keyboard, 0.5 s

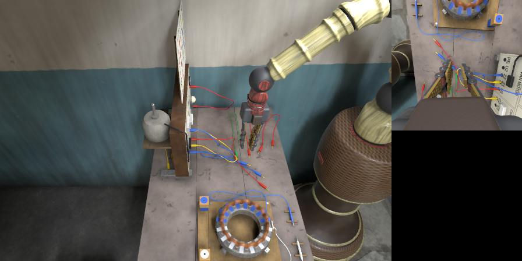R 175 785 663, -8 99 -14, -99 -9 -7, 23. Base. Camera 984, -2 73 69, 100 3 0

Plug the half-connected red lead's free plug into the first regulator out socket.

> d55 f99 s53 q31 l4
